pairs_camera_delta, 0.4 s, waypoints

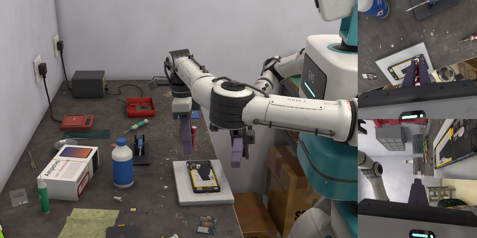R 154 117 1122, -20 44 -87, 16 89 42, 0. L 28 84 1205, 10 91 39, 14 -40 90, 11. Base. Camera 646, 1 -91 -41

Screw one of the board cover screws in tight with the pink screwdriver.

R: position x=+0 y=+0 z=+0 grip=+1 | L: position x=+1 y=+0 z=-4 rotation rx=+0.1 ry=-48.9 rz=-21.5 grip=-11 | base forward=+0 left=+0 turn_left=+0.0
